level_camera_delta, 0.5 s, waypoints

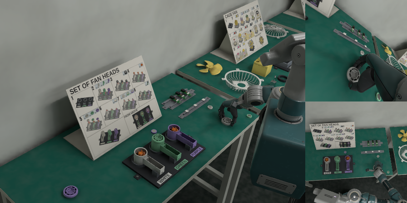R 423 1018 1348, 0 100 0, -56 0 83, 48, tips 15 12 125, 24 75 126, 6 76 126, -10 40 66, -21 39 59. Base. Camera 1035, 4 57 82, 100 -7 0

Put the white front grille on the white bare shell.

R489476496500496500483t501514498i499495499m500492498r500500496l501500497 B500500500
